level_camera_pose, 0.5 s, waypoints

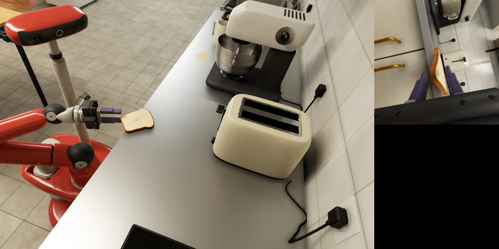R -195 635 626, 99 3 9, 3 -100 0, 35. Camera 1538, 8 72 69, 99 -11 0
R451659406599503509503400500035

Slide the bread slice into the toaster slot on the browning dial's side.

R457659406599503510503400500035
